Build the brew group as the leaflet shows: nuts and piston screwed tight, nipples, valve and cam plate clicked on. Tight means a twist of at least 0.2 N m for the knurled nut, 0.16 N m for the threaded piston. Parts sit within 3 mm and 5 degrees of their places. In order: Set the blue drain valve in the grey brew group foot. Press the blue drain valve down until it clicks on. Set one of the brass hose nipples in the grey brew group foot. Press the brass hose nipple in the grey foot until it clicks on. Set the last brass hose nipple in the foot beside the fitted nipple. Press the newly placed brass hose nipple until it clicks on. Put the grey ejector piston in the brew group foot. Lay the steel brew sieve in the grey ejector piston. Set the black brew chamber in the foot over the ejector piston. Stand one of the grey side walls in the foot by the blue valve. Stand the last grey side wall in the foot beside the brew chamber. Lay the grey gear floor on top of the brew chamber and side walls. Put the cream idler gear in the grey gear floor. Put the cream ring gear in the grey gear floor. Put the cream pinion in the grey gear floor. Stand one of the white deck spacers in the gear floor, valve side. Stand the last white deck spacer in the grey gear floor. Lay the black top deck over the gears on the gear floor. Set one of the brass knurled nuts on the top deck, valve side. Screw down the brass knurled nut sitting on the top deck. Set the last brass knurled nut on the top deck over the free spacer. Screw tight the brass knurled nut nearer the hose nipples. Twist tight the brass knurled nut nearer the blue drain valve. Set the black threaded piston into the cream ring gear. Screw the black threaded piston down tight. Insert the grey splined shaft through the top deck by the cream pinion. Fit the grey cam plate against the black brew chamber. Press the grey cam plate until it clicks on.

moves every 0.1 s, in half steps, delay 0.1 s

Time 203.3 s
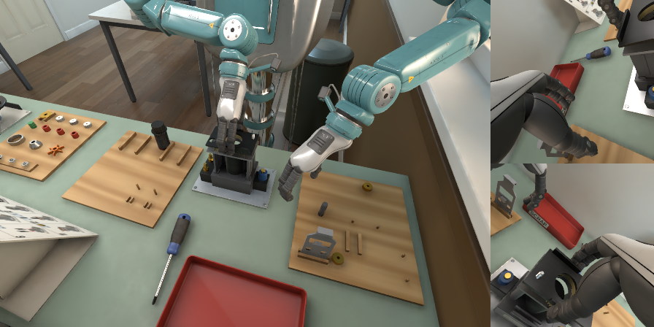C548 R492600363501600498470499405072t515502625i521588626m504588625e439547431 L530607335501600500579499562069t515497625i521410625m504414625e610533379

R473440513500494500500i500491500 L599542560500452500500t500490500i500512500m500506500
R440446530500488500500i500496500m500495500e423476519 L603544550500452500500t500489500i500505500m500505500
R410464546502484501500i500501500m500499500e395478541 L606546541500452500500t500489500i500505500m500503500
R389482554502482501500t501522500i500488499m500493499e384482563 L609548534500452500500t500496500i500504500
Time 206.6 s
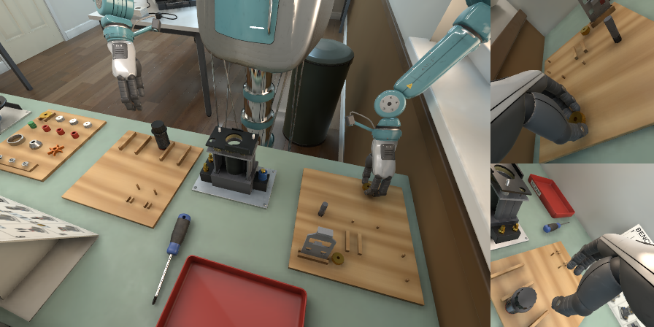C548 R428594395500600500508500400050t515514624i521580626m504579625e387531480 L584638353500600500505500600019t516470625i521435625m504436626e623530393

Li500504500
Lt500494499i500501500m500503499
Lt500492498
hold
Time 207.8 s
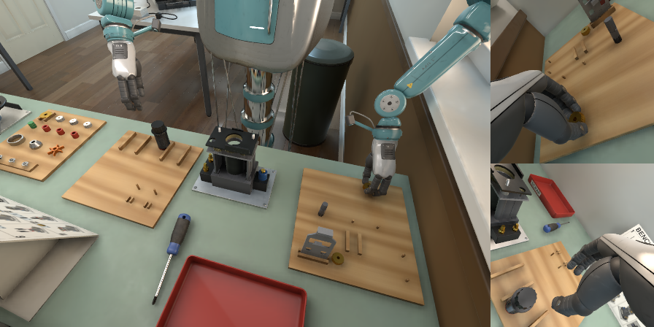C548 R428594395500600500508500400050t515514624i521580626m504579625e387531480 L584637353500600500505500600017t516469624i521437625m504436626e623529393

L450448484500532500500
L427438479500544500500t500494499
L411434481500550500500
L400432485500552500500
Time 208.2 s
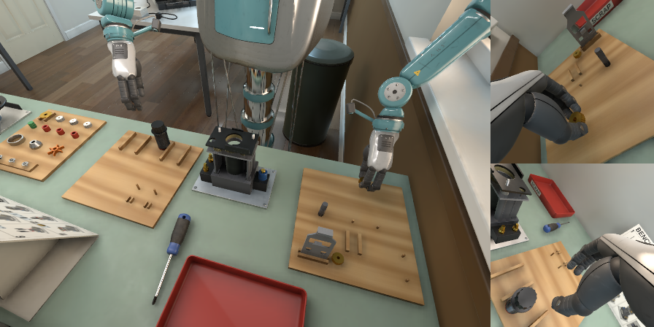C548 R428594395500600500508500400050t515514624i521580626m504579625e387531480 L575626350500600500525500597017t516469625i521438625m504437626e624522390

L398434491500554500500t500493498
L398436497499554502500
L397436504499552502500
L397438510500552500500
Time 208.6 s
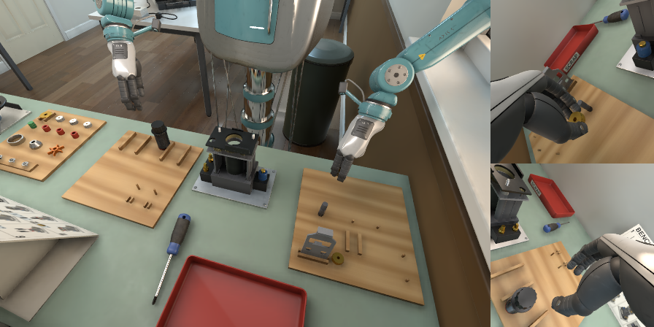C548 R428594395500600500508500400050t515514624i521580626m504579625e387531480 L553612348500600500559500580017t516469625i521437625m504437626e622520388

L396440516500554500500
L398442523500554500500
L397444530500554500500
L399448537502556501500
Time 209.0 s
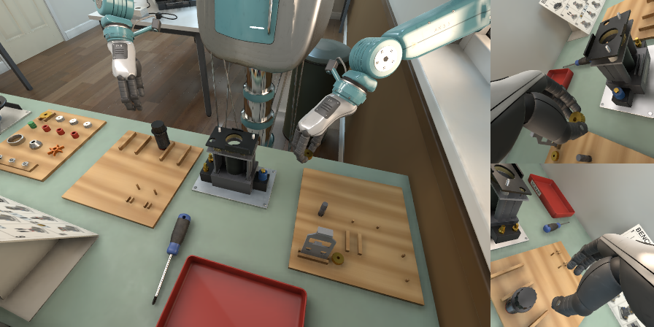C548 R428594395500600500508500400050t515514624i521580626m504579625e387531480 L531599352500600500585500552017t516469624i521437625m504437626e617526383

L400454544502558501500
L410468546500556500500
L424486543500552500500
L451504530500536500500
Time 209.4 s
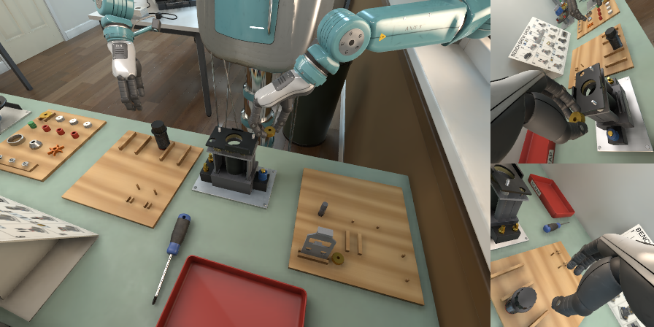C548 R428594395500600500508500400050t515514624i521580626m504579625e387531480 L510590360500600500599500513017t516469624i521437625m504437626e605534375

L476516516500518500500e476512490
L493514508500506500500e491504496
Le498500499
hold
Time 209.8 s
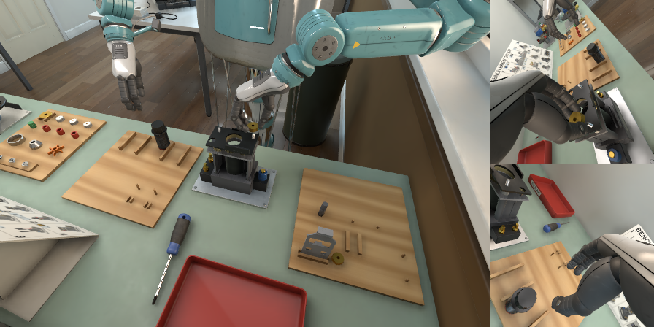C548 R428594395500600500508500400050t515514624i521580626m504579625e387531480 L503592365500600500600500496017t516469624i521437625m504437626e598538372

hold
L504508500
L506516502
L504520502
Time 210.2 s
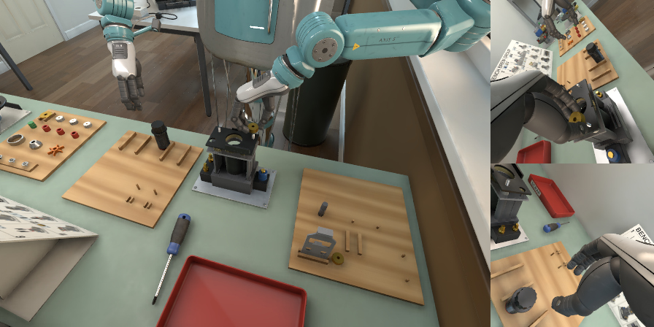C548 R428594395500600500508500400050t515514624i521580626m504579625e387531480 L504593365500600500600500496017t516469624i521437625m504437626e598538372

L500518500m501505498
L500516500
L500516500
hold
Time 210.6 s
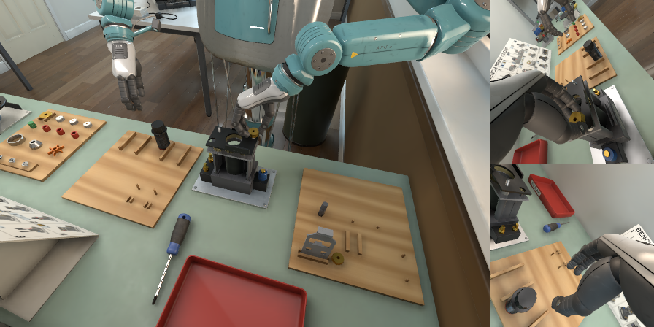C548 R428594395500600500508500400050t515514624i521580626m504579625e387531480 L504597365500600500600500496017t516469624i521437625m504437626e598539373

L501504498
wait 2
Lt499495499i500502500m500503499
L501500498t500498500i500501500m500501500
Lt500501500i500499500m500499500
Lt500501500m500499500
Lt500502500i500498500m500498500
Lt500503500i500497500m500498500
Lt500506500i500494500m500494500
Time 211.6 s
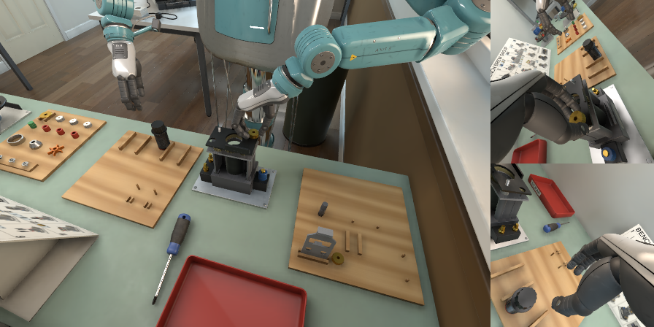C548 R428594395500600500508500400050t515514624i521580626m504579625e387531480 L504597365500600500600500496020t517471625i521435625m504435626e598540373

Lt499507500i500492500m500493500
Li500495500
hold
hold
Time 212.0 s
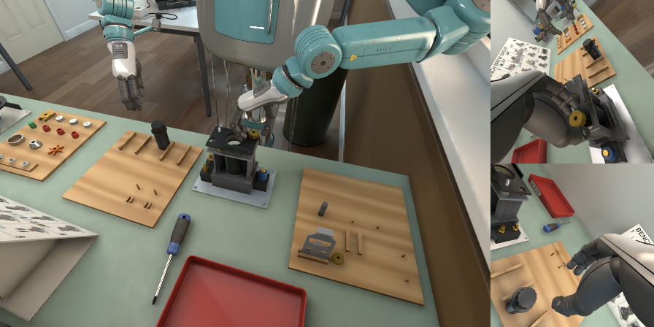C548 R428594395500600500508500400050t515514624i521580626m504579625e387531480 L504597365500600500600500496034t516477625i521428625m504428626e598540373

hold
L498500499499500502500
L496500500501500509500
L492500499501500513500
L493500497500500515500
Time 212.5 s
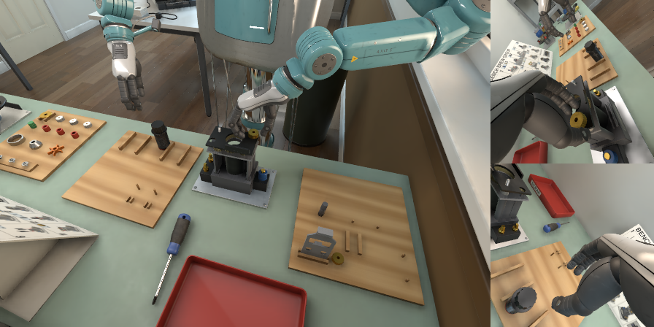C548 R428594395500600500508500400050t515514624i521580626m504579625e387531480 L503597365496600500600504496035t516478625i521428625m504428626e598540373

L491500494500500515500
L484500485500500511500
L478500474t499499499
L467498480t498497499
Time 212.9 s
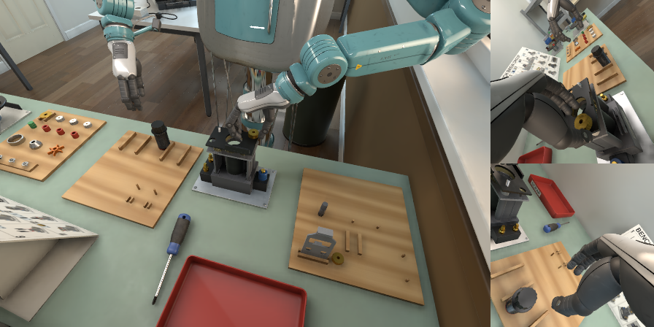C548 R428594395500600500508500400050t515514624i521580626m504579625e387531480 L501597363488599500599512496039t516482625i521428625m504428626e599540374

L460498497t499496499
L465500518t500496499
L476500531
L498500538t504498500
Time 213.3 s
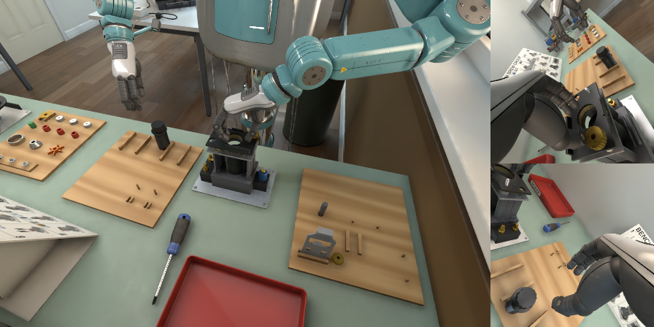C548 R428594395500600500508500400050t515514624i521580626m504579625e387531480 L493597362487599500599513496035t511478624i521428625m504428626e593543372

L517502539
L533504524t506503501
L541504506t505506502
L537504483t502508502
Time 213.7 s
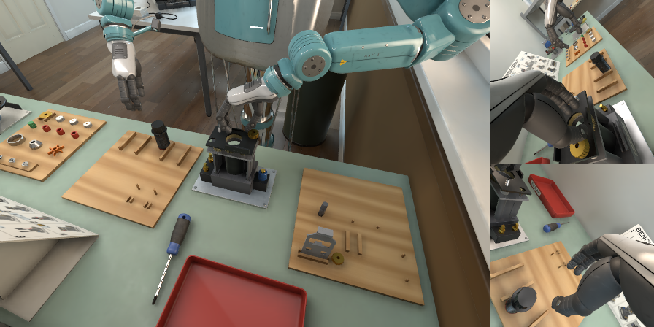C548 R428594395500600500508499400050t515514624i521580626m504579625e387531480 L496597369487599500599513495029t517472623i521428625m504428626e596543374

L526504467t499509502
L506502459t496508501
L486500460500500500500t493505500
L469498476t492500499
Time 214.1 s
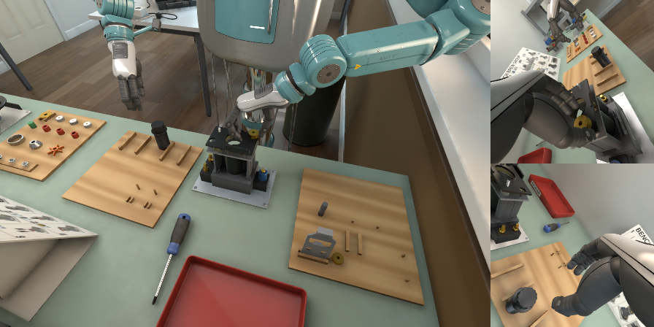C548 R428594395500600500508500400050t515514624i521580626m504579625e387531480 L500597363488599501599512496041t520484625i521428625m504428626e599541374

L461498495t494496499
L467500517t497495499
L479500530t500494500
L498500538t503495500
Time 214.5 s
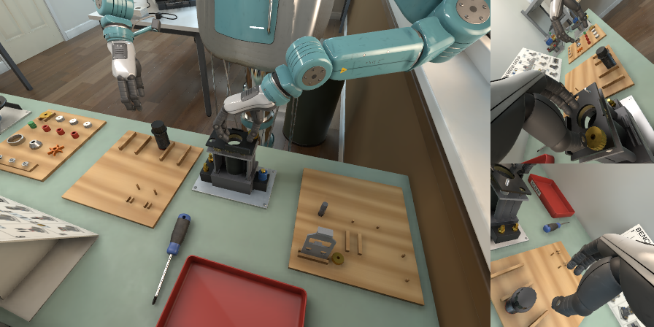C548 R428594395500600500508500400050t515514624i521580626m504579625e387531480 L493597363487599500599513496039t509482624i521428625m504428626e593543372

L515502538t506496500
L533504524t508500501
L543504507t507505501
L539504483t505508502
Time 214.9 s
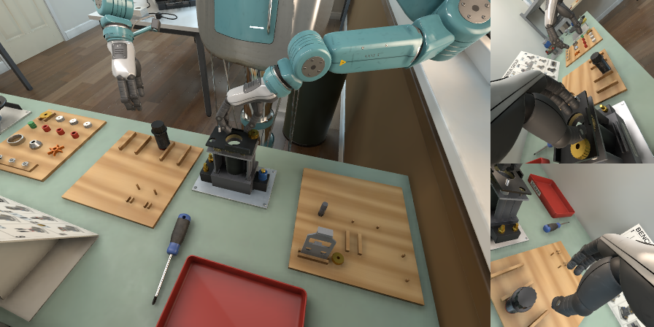C548 R428594395500600499508499400050t515514624i521580626m504579625e387531480 L496597369487599501599513495027t516470623i521428625m504428626e596543374

L528504468t500510502
L508504460t497510501
L487500458t493507500
L469500475t492501500
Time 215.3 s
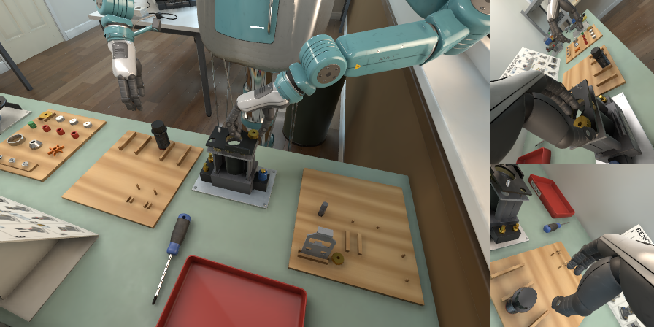C548 R428594395500600500508499400050t515514624i521580626m504579625e387531480 L500597363488599501599512496041t521484625i521428625m504428626e599541374

L462498493t493496500
L465498516t497494500e476510490
L477500530t500493499
L498502538t502494499
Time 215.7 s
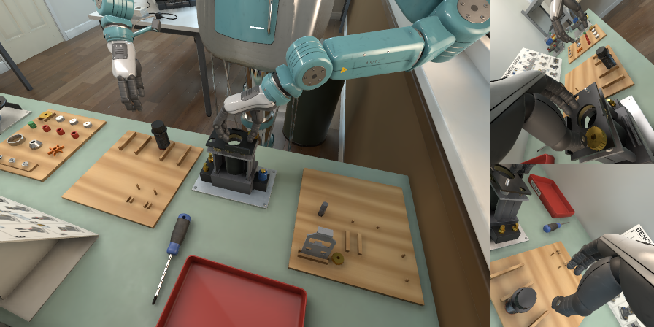C548 R428594395500600500508500400050t515514624i521580626m504579625e387531480 L493597363487599501599513496039t510482625i521428625m504428626e593543372

L515502538t505496500
L533502524t507500501
L543502507t507504501
L539504483t504507501
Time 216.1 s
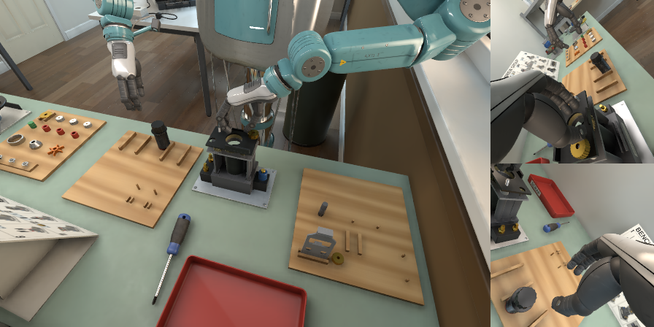C548 R428594395500600499508499400050t515514624i521580626m504579625e387531480 L496597369487599501599513495028t515471623i521428625m504428626e596543373

L527504466t500510501
L507504457t497510501
L486500460t493507501
L469498475t492501500
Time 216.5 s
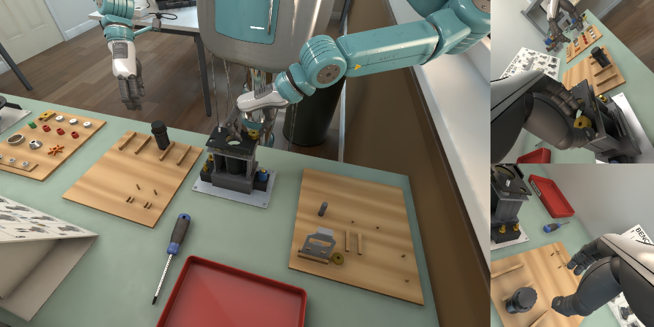C548 R428594395500600500508499400050t515514624i521580626m504579625e387531480 L500598363488599501599512496041t521484625i521428625m504428626e599540374

L462498493t493496500
L466498514t496493500
L477500530t500492500
L498502536t502494500
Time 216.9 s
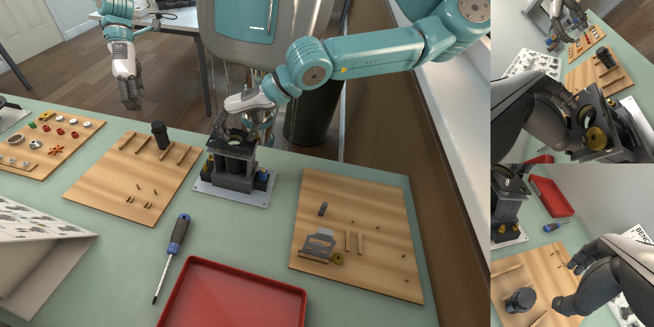C548 R428594395500600500508500400050t515514624i521580626m504579625e387531480 L494597363488599501599512496040t510483625i521428625m504428626e593543372

L515502538t505495500
L531502525t507500500
L541504506t507504501
L539504483t504508501
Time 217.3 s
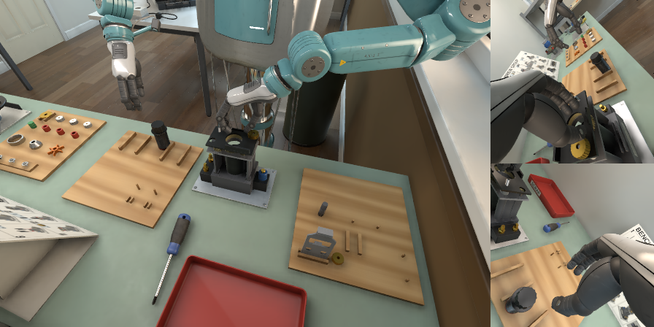C548 R428594395500600499508499400050t515514624i521580626m504579625e387531480 L496597369487599501599513495027t515470623i521428625m504428626e596543373

L530502469t501510501
L518502473t497510501
Lt493508501
Lt493504500
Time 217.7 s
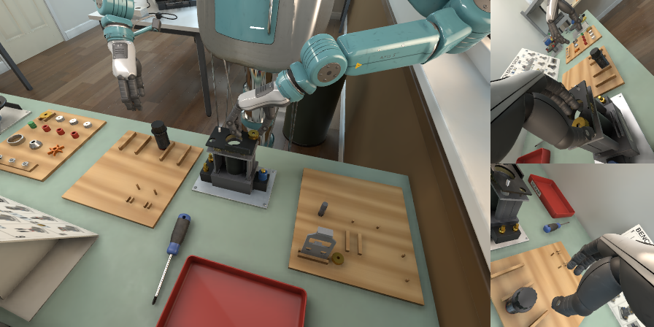C548 R428594395500600500508500400050t515514624i521580626m504579625e387531480 L501597365487599501599513496038t520481624i521428625m504428626e600540374

Lt495500500
L499500497t499497500
L491500485t500496500
L482500475
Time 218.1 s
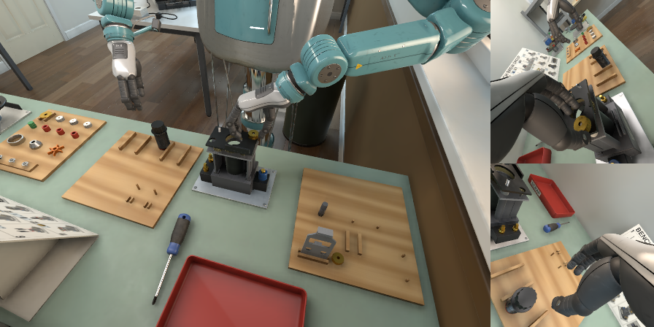C548 R428594395500600500508500400050t515514624i521580626m504579625e387531480 L501597364488599501599512496039t515482625i521428625m504428626e600540374

L469500481t500496499
L461500495t500495499
L465500516t501495499
L478500532
